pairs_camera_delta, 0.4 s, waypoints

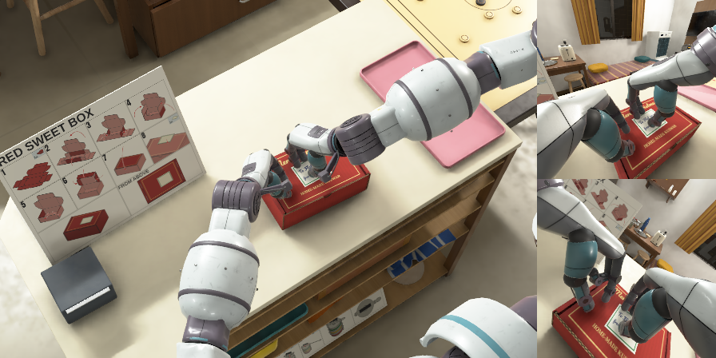R 85 -31 1799, -2 50 87, -69 -64 35, 20, tips 20 37 153, 29 77 154, 5 79 155. L 34 13 1774, 48 34 81, 24 84 -49, 6, tips 21 -39 154, 24 -76 155, 9 -54 93. Base. Camera 1627, 1 -51 -86

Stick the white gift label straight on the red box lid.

R: position x=-11 y=+11 z=+0 rotation rx=-0.8 ry=-0.2 rz=-0.5 grip=-2 thumb thumb_x=+1 thumb_y=+1 thumb_z=+0 index index_x=+1 index_y=+3 index_z=+1 middle middle_x=+1 middle_y=-4 middle_z=-2 | L: position x=-1 y=+3 z=+6 rotation rx=+0.2 ry=-0.2 rz=+0.1 grip=-1 thumb thumb_x=-2 thumb_y=-2 thumb_z=-1 index index_x=+0 index_y=+0 index_z=+0 middle middle_x=+0 middle_y=+0 middle_z=+0 | base forward=+0 left=+0 turn_left=+0.0
